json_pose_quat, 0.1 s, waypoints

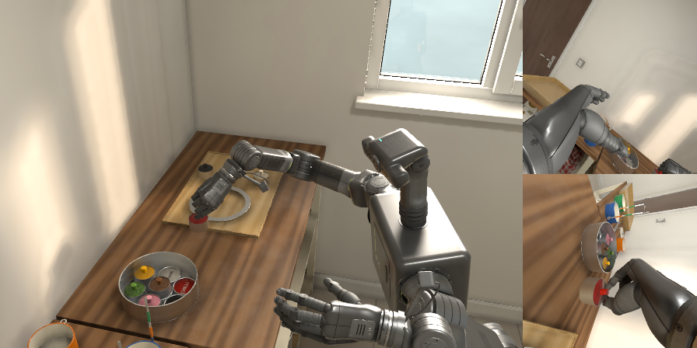R 595 -238 989, 61 -21 -76, 33 95 0, 3, tips 15 32 124, 16 57 125, 6 44 63, -10 42 56, -22 41 51. L 354 302 1218, 59 -80 -14, -79 -53 -29, 96, tips 15 12 123, 21 -106 124, 4 -106 125, -13 -107 122, -28 -104 102. Base. Camera 465 926 1858, -4 -84 -53, -100 4 1
{"right": {"position": [0.595, -0.238, 0.989], "rotation": [0.339, 0.154, 0.926, -0.059], "gripper": 0.003, "thumb": [0.015, 0.032, 0.124], "index": [0.016, 0.057, 0.125], "middle": [0.006, 0.044, 0.063], "ring": [-0.010, 0.042, 0.056], "little": [-0.022, 0.041, 0.051]}, "left": {"position": [0.354, 0.302, 1.218], "rotation": [0.205, 0.616, -0.437, 0.623], "gripper": 0.096, "thumb": [0.015, 0.012, 0.123], "index": [0.021, -0.106, 0.124], "middle": [0.004, -0.106, 0.125], "ring": [-0.013, -0.107, 0.122], "little": [-0.028, -0.104, 0.102]}, "base": [0.000, 0.000, 0.000]}

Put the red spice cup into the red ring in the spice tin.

{"right": {"position": [0.603, -0.203, 0.990], "rotation": [0.343, 0.115, 0.931, -0.041], "gripper": 0.000, "thumb": [0.016, 0.044, 0.121], "index": [0.018, 0.046, 0.122], "little": [-0.021, 0.040, 0.052]}, "left": {"position": [0.353, 0.301, 1.219], "rotation": [0.206, 0.615, -0.439, 0.622]}}
